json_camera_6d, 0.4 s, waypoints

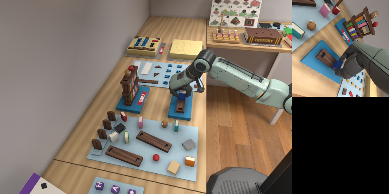R 184 -11 948, 32 50 80, -92 -3 39, 16, tips 19 33 149, 20 82 150, 8 54 76, -14 51 67. Camera 690, -3 -75 -66
{"arm": {"position": [0.184, -0.011, 0.948], "rotation": [-0.219, 0.865, -0.451, -0.921, -0.030, 0.389], "gripper": 0.016, "thumb": [0.019, 0.033, 0.149], "index": [0.020, 0.082, 0.150], "middle": [0.008, 0.054, 0.076], "ring": [-0.014, 0.051, 0.067]}}

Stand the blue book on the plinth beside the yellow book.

{"arm": {"position": [0.184, -0.010, 0.949], "rotation": [-0.219, 0.865, -0.451, -0.921, -0.031, 0.388], "gripper": 0.018, "thumb": [0.019, 0.031, 0.149], "index": [0.020, 0.084, 0.150], "middle": [0.008, 0.054, 0.076], "ring": [-0.014, 0.051, 0.068]}}
